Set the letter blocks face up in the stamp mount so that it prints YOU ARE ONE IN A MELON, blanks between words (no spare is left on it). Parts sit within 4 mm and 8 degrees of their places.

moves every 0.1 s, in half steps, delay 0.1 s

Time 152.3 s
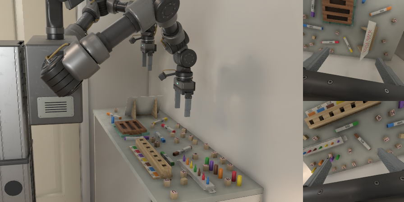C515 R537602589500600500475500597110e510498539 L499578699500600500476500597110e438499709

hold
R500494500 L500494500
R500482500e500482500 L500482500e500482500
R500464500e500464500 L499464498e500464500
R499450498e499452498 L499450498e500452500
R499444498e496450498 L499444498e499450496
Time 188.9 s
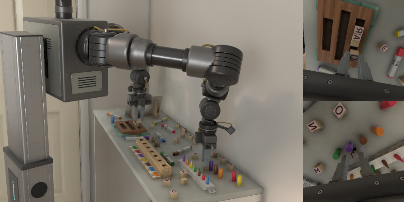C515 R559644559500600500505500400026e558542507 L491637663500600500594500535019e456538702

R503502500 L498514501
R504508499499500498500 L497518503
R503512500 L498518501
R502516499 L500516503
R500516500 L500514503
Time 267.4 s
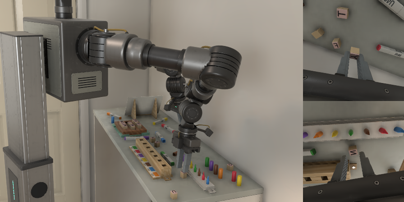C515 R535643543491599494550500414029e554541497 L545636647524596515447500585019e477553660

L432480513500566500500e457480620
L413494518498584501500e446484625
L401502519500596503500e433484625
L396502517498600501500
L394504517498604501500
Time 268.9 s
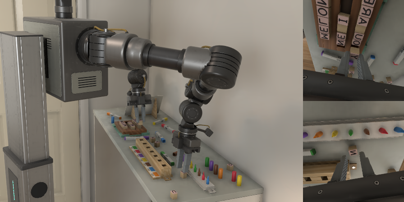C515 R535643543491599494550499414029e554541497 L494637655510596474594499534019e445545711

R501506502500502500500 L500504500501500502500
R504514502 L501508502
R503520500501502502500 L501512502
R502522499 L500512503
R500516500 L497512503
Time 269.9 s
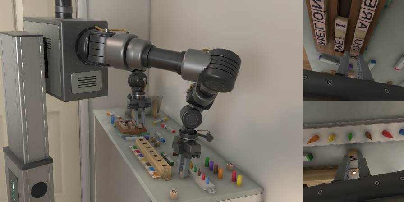C515 R536648543491599496549501413019e554544497 L493641656509596474594500534019e445547711

L500512500
L500510500
L500506500
hold
hold
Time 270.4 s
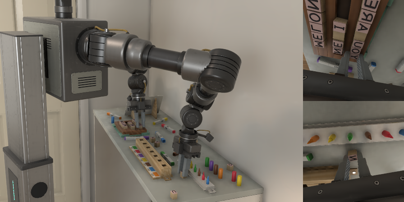C515 R536648543491599496549501413019e554544497 L493643656509596474594500534019e446549710

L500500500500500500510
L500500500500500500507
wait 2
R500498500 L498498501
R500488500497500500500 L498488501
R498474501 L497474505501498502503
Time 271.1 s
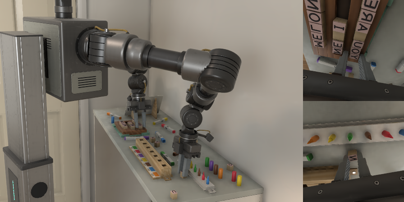C515 R536648543491599496549501413019e554544497 L493643656509596474594500534026e446549710

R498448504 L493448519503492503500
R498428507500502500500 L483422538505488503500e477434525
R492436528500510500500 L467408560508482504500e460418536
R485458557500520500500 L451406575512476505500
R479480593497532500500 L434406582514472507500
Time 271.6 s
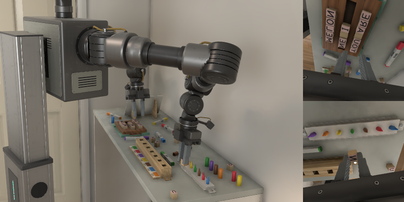C515 R535635545491600495547500412019e554538497 L490628663509597479591500542029e441537715

R477494622499542498500e543492634 L418412580513472510500
R472500637500548500500 L395432574512472511500
R466500636501548502500 L374456565512472511500
R461500633500548500500 L353478556512472511500e395464531
R458500633502550499500 L344492548513474512500e396462525
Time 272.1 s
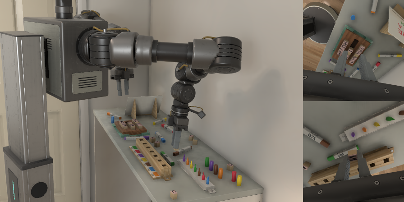C515 R529633575490599498513499401019e562537529 L467609682506599492578500563029e419521725

R458500633502550499500 L364500534509478511500e409472517
R456500631503548500500 L397502524506484508500
R450502629500548500500 L441500514502492506500
R445502627500550500500e460510626 L475500505501496504500
R441500626502550499500e453508618
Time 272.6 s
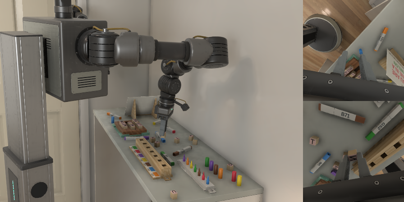C515 R517633609490600502470499405019e558539564 L437608691501600500566500575029e397516730

R437500624502548499500e445512612
R430500622502548499500e434514614 L499500498
R429500620502548499500e427512606
R425500621503550500500e418512604
R422500618503548500500
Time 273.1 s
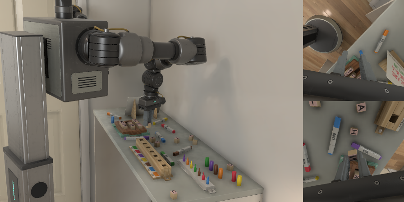C515 R500633640493600506433499426019e542542594 L437608690499600500565501576029e397515730

R421504614502548499500
R423508610502546499500
R436514591502538499500 L500500500
R452520567502528499500
R476518536502516499500
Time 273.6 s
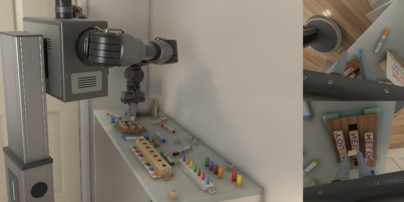C515 R480635669496600508409499459019e517547616 L436608691499600500566501576029e398515730

R495512512
R504506502
hold
R502500499500500500500
hold
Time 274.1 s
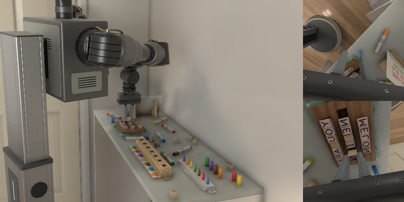C515 R477638674497600509406500465019e510549620 L437608690499600500566501576029e397516730

hold
R503504497
R505508496501500502500
R503512497
R502516499
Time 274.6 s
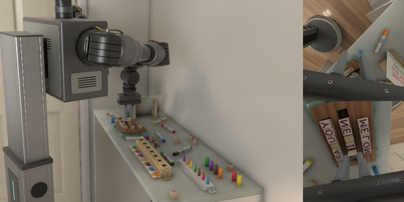C515 R477638673496599509406500465019e511550619 L437608691499600500566501576029e397516730

R500516497
R500514497
R500512497
R500512497
R500510497
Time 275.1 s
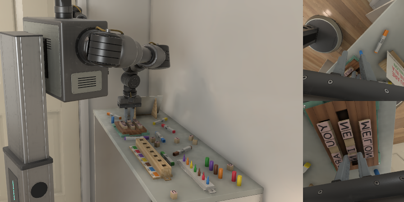C515 R478642673496599510406500465019e511553619 L436608691499600500566501576029e397516730

R502506499
R502504499
hold
hold
hold
R500500500500500500510
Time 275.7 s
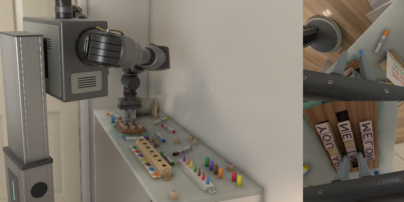C515 R478644673496599510406500465019e511554618 L436608691499600500566501576029e397516730

R500500500500500500507
hold
hold
R499498498
R500490497
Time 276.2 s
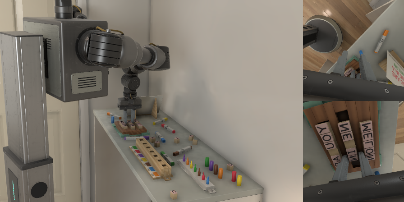C515 R478644673496599510406500465026e511554618 L437608691499600500566501576029e397516730

R505478496500502500503
R521454488502506499500e531466487
R540438476503510500500e555454475
R570446459507518502500
R593466442508524504500
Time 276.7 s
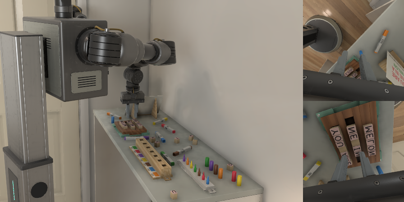C515 R483634669497599512405500470029e517548616 L436608691500600500566501576029e397515730

R609484434510526502500
R612496431510526502500
R612500431510528502500
R611500433511528501500e579498392
R611500433510528499500e569498389
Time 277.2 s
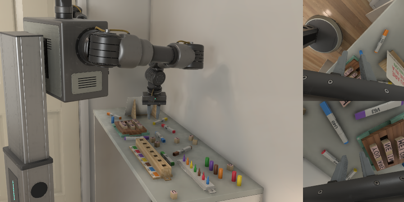C515 R511631653499598521400500494029e543547593 L437608691499600500566501576029e397516730

R611500430510526499500e558502388
R611500430510528499500e551504384
R611502433510528499500e542504383
R608512435512526498500e530508390
R602526437510524497500
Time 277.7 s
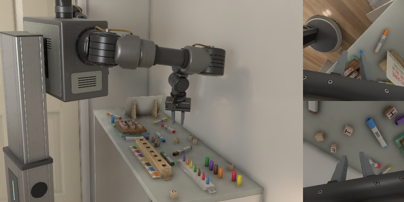C515 R540631635506595530402500518029e558547564 L437608691499600500566501576029e397516730

R581542450507520496500
R558552464504514499500
R530544483503508500500
R510528494
R500512500
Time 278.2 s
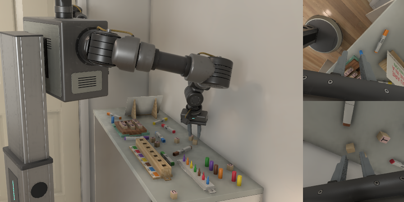C515 R556641626511594534405500531029e560554546 L437608690499600500566501576029e397515730

hold
hold
hold
R502486499 L509500495500500500496
R499472493500502500500 L522500486500498497500
R498452470500508500500 L554500470498494494500
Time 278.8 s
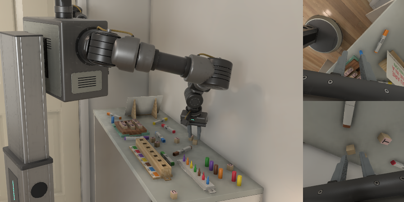C515 R556642625511593534405500531029e560555546 L437608690499600500565501576027e398515730

R497442437497514500500 L583500453494492492500
R500454401496520501500e508462423 L607498438492490491500
R505478373497526503500e500474398 L618498432492488491500
R516494361497530503500e491482387 L624498429492488488500
R527500365495532504500 L622500431492488488500
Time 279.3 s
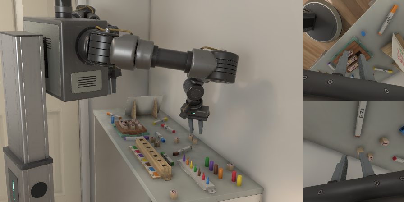C515 R556631607516594530410500545029e561547530 L459608679506600495560500580025e419516724

R543500372495532504500 L621500432492486488500e592508454
R557502378495532504500 L621506432492486488500e589512448
R575508387495532504500 L623518432493488485500e584526447
R584520395495530504500 L623534432493488485500e581542444
R575542415497524503500 L622546433494488487500e582554436
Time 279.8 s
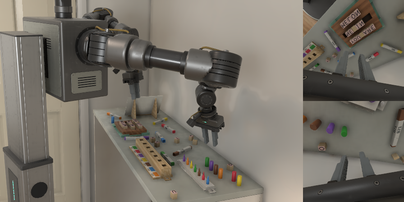C515 R568631574520595522427500568029e556544502 L490610661517598490550500586025e443519712

R558556438497518500500 L622554433494486487500e577558433
R534548466 L622556436494486487500e571558426
R515530487500504500500 L622556436494488487500
R502514499 L622556433496488485500
L622556433496488485500
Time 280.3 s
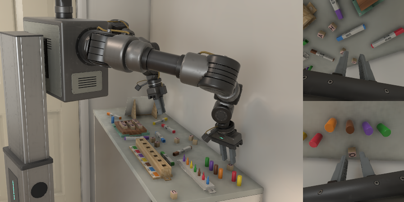C515 R581642560521596518437500577029e552547495 L522623643528595487540501592025e463534693

L620556435496488485500e550562398
L616558439496488485500e543560390
L596556450498488488500e529556395
L571550463499492490500e520552409
L538538483e507536444
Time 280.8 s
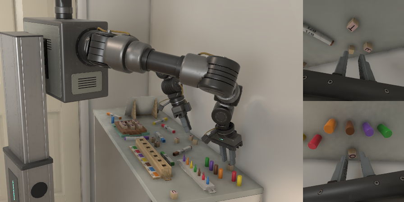C515 R581643560521596518437500578029e552547495 L551638627539591487531501595025e476550666

L514526498
L502512506500498497500
hold
hold
hold
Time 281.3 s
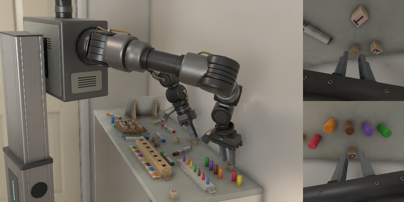C515 R581642561521596518437500578029e553547495 L556643624542590487529500596025e477555658

L501506502
L501512502
L500518500500502500500
L499520498
L499516498
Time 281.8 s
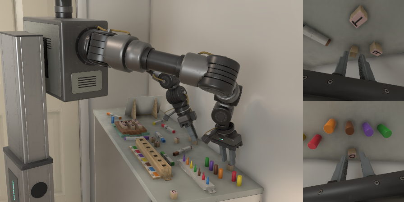C515 R581642561521596518437500578029e553547495 L557645625542590487529500596025e477557657

hold
hold
L498500501500500500483
hold
hold
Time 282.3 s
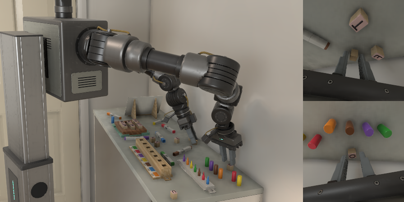C515 R581642560521596518437500578029e552547495 L557648624542590487529500596019e476558656

hold
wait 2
L500488500
L500474500
L498446501
L495424504
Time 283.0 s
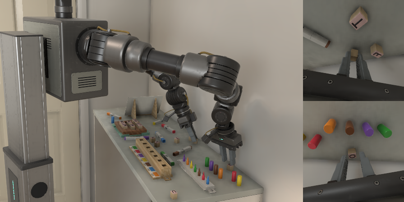C515 R581643560521596518437500578029e552547495 L557645624542590487529500596015e476557658

L477420519e498436554
L453436534500498500500
L426462558
L403484574498496501500
L392496583e437486621
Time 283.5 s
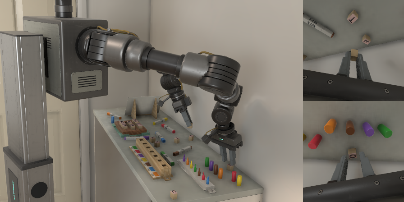C515 R581643560521596518437500578029e553547496 L548629631543590488528499596015e473544675

L388500587500496503500e429486615
L386502586e421490608
L387502583500496500500e413494602
L387502583500496500500e407494594
L386502586e398496589
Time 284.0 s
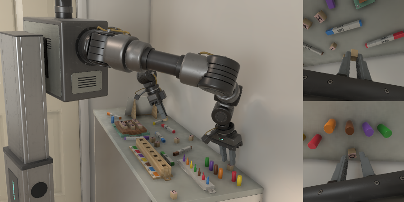C515 R581643560521596518437500578029e552547495 L520628652543590489525500597015e454541704

L386502586500496503500e391498582
L386504586e383496575
L390502583500496500500e375494566
L388502584500496500500
L390500583
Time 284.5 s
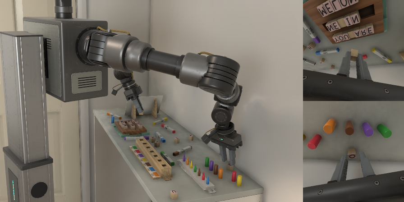C515 R581643561521596518437500578029e552547495 L491628674543590491522500598015e425540724

L388502584498496501500
L387502583e345494521
L390506580501496502500
L399526575
L412550567500496500500
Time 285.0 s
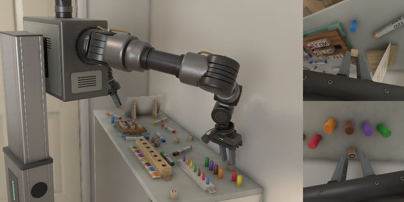C515 R581642561521596518437500578029e553547496 L462629695543590492519500598015e385539732

L438572547
L465580527
L488566510
L497540503
L502516499
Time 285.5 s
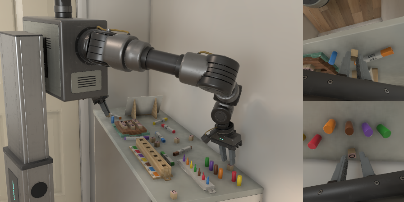C515 R581642561521596518437500578029e552547495 L448645705543590492517500599015e369548730

hold
L500500500
hold
hold
L502500499500500500511
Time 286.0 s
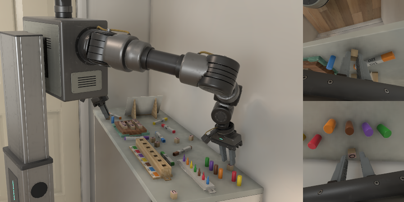C515 R581642561521596518437500578029e552547495 L448647705543590493517500599015e370549730

hold
hold
hold
L500494500e504492502
L500486500
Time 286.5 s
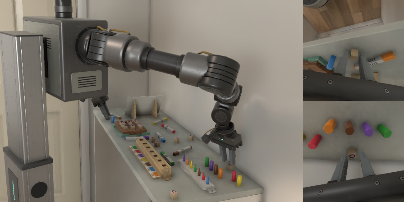C515 R581642561521596518437500578029e553547496 L448647705543590493517500599026e370549730

L500466500500510503503
L498444501501524507500
L501436502505544512500
L501450502510566518500
L504470502514584522500e583454511
